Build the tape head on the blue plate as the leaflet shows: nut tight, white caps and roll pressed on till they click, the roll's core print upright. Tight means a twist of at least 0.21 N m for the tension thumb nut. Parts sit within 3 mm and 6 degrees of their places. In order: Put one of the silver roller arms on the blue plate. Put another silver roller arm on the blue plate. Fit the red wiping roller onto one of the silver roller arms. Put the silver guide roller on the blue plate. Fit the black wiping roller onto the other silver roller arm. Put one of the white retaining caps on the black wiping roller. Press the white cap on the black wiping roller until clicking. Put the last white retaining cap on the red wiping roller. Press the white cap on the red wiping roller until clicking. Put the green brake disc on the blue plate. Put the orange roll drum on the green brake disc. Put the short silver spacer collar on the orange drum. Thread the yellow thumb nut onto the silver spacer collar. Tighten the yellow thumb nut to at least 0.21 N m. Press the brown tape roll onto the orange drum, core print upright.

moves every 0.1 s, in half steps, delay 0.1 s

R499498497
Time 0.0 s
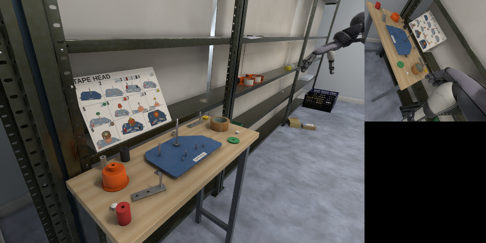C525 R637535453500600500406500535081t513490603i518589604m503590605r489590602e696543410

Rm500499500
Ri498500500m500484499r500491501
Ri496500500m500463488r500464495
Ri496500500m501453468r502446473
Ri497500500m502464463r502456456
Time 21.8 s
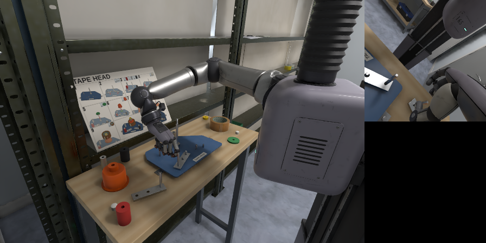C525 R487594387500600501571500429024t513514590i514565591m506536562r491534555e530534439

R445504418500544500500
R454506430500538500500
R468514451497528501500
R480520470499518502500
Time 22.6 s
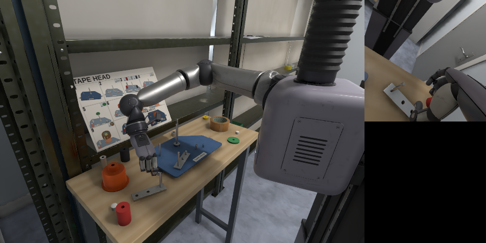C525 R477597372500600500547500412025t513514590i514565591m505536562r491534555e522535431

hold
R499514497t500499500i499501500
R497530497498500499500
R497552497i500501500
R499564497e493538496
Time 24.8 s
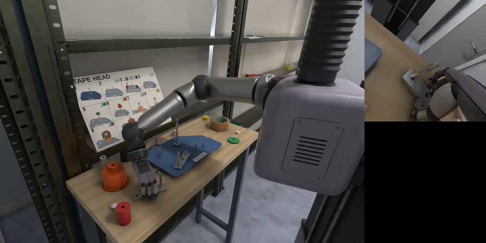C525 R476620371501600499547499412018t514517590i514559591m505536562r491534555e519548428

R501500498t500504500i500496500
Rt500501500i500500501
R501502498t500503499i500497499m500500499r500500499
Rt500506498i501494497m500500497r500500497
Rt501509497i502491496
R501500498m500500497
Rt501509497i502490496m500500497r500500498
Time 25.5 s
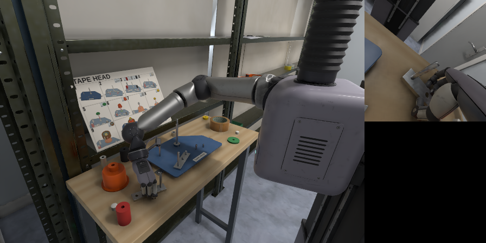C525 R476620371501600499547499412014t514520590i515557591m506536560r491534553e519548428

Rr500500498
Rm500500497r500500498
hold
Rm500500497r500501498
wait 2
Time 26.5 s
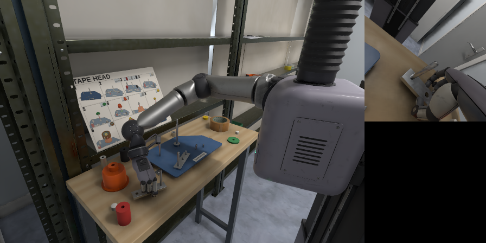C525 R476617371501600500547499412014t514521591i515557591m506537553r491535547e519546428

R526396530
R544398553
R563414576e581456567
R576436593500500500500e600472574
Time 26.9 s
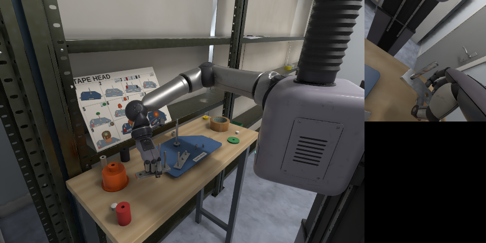C525 R481601377500600500547500412014t514521591i515557591m506537553r491536547e524537434

R583462604e607488570
R588480610e616496564
R590494610502498501500
R590502610
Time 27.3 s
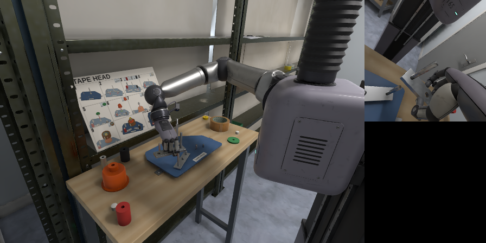C525 R493595394500600499547500412014t514521591i515557591m506537553r491536547e541534445

R590508610
R589510612
R589510612
R589512612501498498500
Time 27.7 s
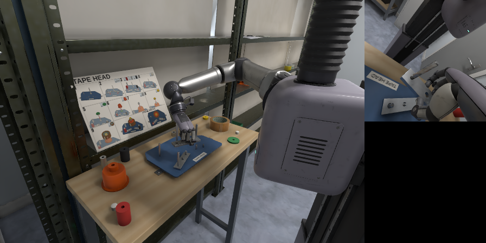C525 R507596412499600500547500412014t514521591i515557591m506537553r491536547e560535452

R588518610
R583528604
R569542584
R552554564
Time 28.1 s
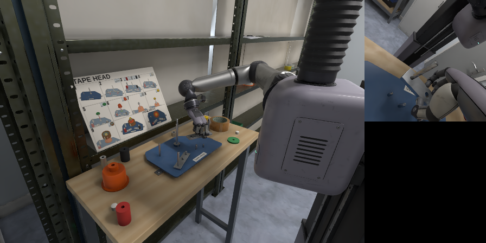C525 R521599429499600500548500412014t514521591i515557591m506537553r491536547e577537453

R532554538
R515546518
R504530506
hold
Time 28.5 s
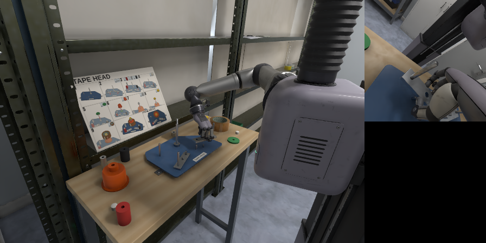C525 R526607436500600500548500412014t514521591i515557591m506537553r491536547e582540453

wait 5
R499498497
hold
hold
R499500497502500501500
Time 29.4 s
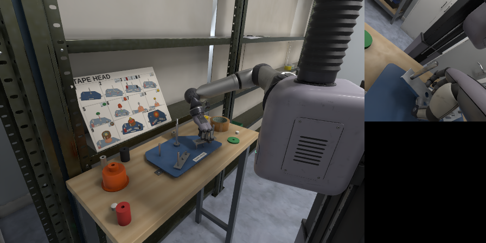C525 R526608436500600500548500412014t514521591i515557591m506537553r491536547e581540453

R497502497504498499500
R497506495505498497500
R499510496
R499512496
R501512498
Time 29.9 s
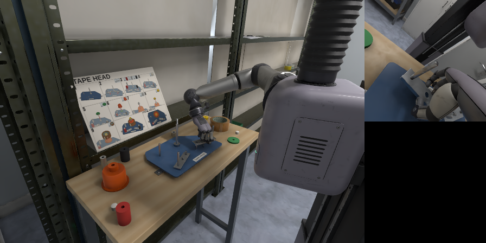C525 R526609436501600502549501413014t514521591i515557591m506537553r491536547e580540453

R501512498
R501512498
R499514497
R499514497
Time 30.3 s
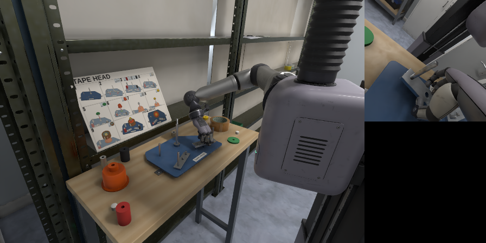C525 R526612436501600502549501413014t514521591i515557591m506537553r491536547e579540453

R501514498
R501512498
R501512498
R499512497
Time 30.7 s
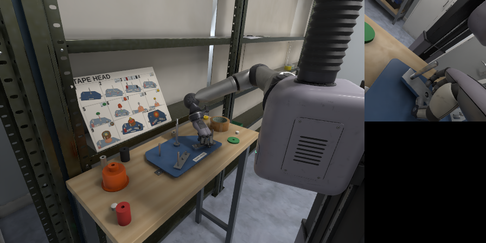C525 R526614436501600502549501413014t515521591i515557591m506537553r491536547e578540453

R499510497
hold
hold
hold
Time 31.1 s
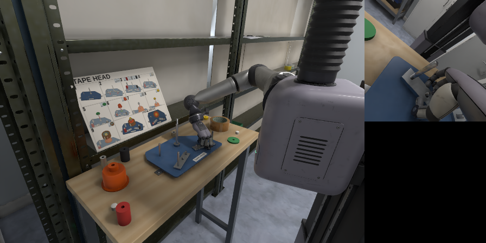C525 R526616436501600502549501413014t515521591i515557591m506537553r491536547e578541453

Rt500505498i500495498
Rt500501500i500499500
R501498498t500498500i500501500
R499494497t500497500i500503500
R499478497t499495500i500504500
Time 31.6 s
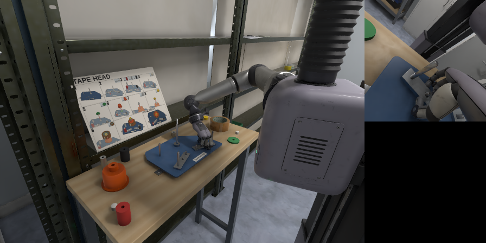C525 R526616436501600502549501413015t515520591i515557591m506537553r491536547e578541453

R497460497t499494500i499507500m500500502r500499502
R490438486502502501500t499496500i499505500m500500505r500499504
R480424470502504501500r500499505
R462422445500508500500m500500505r500499505e491490503
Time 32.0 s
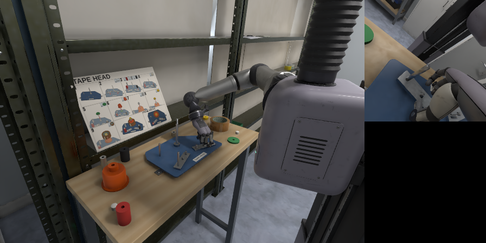C525 R526611435501600502549502413024t514514591i514564591m506537555r491535549e579540453

R446430421500510500500m500499504r500499504
R431448403498514499500m500499504r500500503
R424462392498516499500
R422476387497516501500
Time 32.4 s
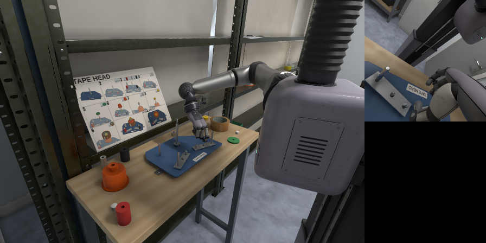C525 R518600425501600503544502410024t514514591i514564591m506536561r491534554e575538453

R422486385497516501500
R421492385499516502500e404490485
R421494385499516502500e403496480
R419496384499516502500e398498472
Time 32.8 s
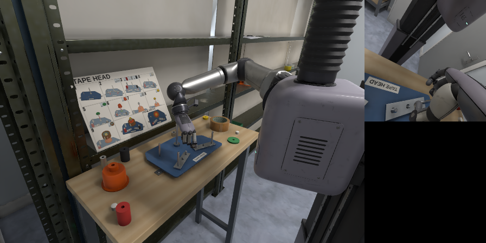C525 R506597407501600502536502407024t514514591i514564591m506536562r491534555e561535452

R419496384497518501500
R419498384497518501500
R419496384497518501500
R421498385499516502500
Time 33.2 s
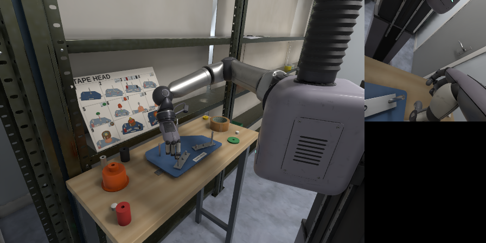C525 R493596389501600502527502404024t514514591i514564591m506536562r491534555e544534447

R421498385499516502500
R421498385499516502500e408500429
R421496385499516502500e414506425
R420496387499516504500
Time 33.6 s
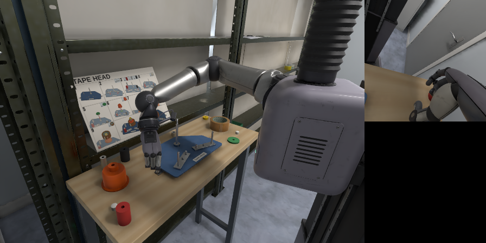C525 R480596371501600502519501402024t514514591i514564591m506536562r491534555e528532437

R423498390499516504500
R431500403499514502500
R443504418499512502500
R460512442499508502500
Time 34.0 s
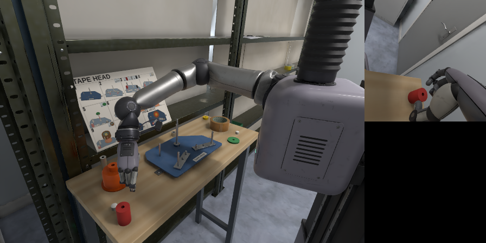C525 R468595354501600501511501401024t514514591i514564591m506536562r491534555e516533424

R478518465499506502500
R491516484
hold
hold
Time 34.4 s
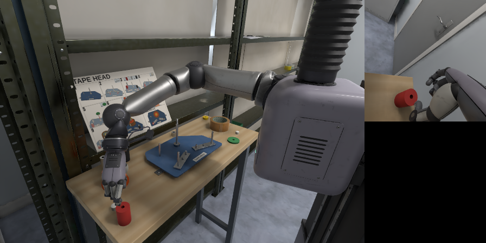C525 R463598347501600501507501400024t514514591i514564591m506536562r491534555e511535417

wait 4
R503500499
hold
hold
hold
Rt500500501i499501502
Rt500497506i500506508m499501509
Rt501488512i502515513m498512529
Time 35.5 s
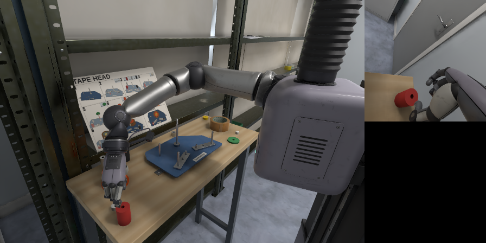C525 R463598346500600501506501400024t514514591i514565592m506536562r491534555e511535417

Rt500480511i503520510m499531539
Rt501480506i504515505m500549532
Rt500487501i505506501m501538515
Rt499494500i504503500m501523502
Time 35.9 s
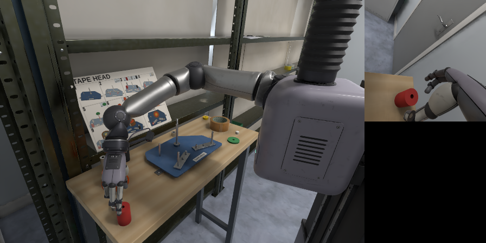C525 R463598346500600501506501400067t514496604i516586605m504563603r491534555e511535417

Rm501511500
Rm501507500
hold
R501506498t500508501i500490501m500490499
